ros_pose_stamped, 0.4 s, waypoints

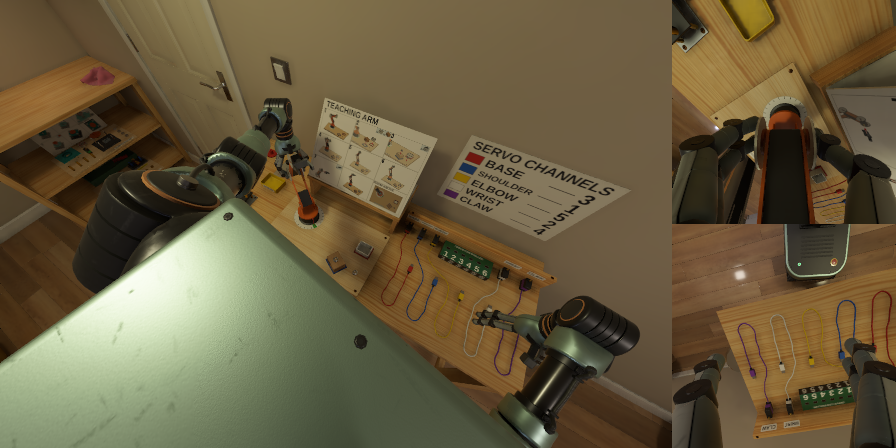R 433 -237 222, 0 0 -100, 0 100 0, 126, tips 0 -75 146, 12 74 147, -12 74 147. L 477 596 201, -6 -14 -99, 91 -41 0, 50, tips 0 35 145, 12 -33 146, -12 -32 147. Base. Camera 105 47 879, 38 34 -86, 66 -75 0
right_pose: {position: {x: 0.4334, y: -0.2368, z: 0.2215}, orientation: {x: 0.000, y: -1.000, z: 0.001, w: 0.001}}
right_gripper: {position: 0.1261}
right_thumb: {thumb_x: 0.0000, thumb_y: -0.0749, thumb_z: 0.1456}
right_index: {index_x: 0.0115, index_y: 0.0737, index_z: 0.1467}
right_middle: {middle_x: -0.0115, middle_y: 0.0737, middle_z: 0.1467}
left_pose: {position: {x: 0.4772, y: 0.5959, z: 0.2010}, orientation: {x: 0.838, y: 0.540, z: -0.065, w: 0.044}}
left_gripper: {position: 0.0502}
left_thumb: {thumb_x: 0.0000, thumb_y: 0.0352, thumb_z: 0.1454}
left_index: {index_x: 0.0115, index_y: -0.0326, index_z: 0.1460}
left_middle: {middle_x: -0.0115, middle_y: -0.0317, middle_z: 0.1465}
base: {forward: 0.0000, left: 0.0000, turn_left: 0.000}

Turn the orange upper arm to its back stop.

right_pose: {position: {x: 0.4332, y: -0.2370, z: 0.2214}, orientation: {x: 0.000, y: -1.000, z: 0.001, w: 0.001}}
right_middle: {middle_x: -0.0115, middle_y: 0.0736, middle_z: 0.1468}
left_pose: {position: {x: 0.4775, y: 0.5966, z: 0.2177}, orientation: {x: 0.841, y: 0.536, z: -0.063, w: 0.044}}
left_gripper: {position: 0.0788}
left_thumb: {thumb_x: 0.0000, thumb_y: 0.0529, thumb_z: 0.1454}
left_index: {index_x: 0.0115, index_y: -0.0475, index_z: 0.1470}
left_middle: {middle_x: -0.0115, middle_y: -0.0482, middle_z: 0.1465}
